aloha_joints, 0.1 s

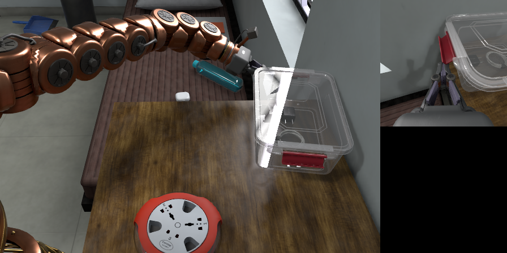R joints 37 34 0 1 110 -22 94, 547 -700 65, -25 -88 -41, -97 26 3, 0. Torso joints 576. Camera -224 -446 641, 71 -2 -71, -2 -100 0
[0.641, 0.588, 0.004, 0.017, 1.919, -0.376, 1.644, 0.00, 0.576]

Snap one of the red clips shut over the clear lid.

[0.666, 0.603, -0.017, -0.017, 1.945, -0.392, 1.566, 0.00, 0.576]
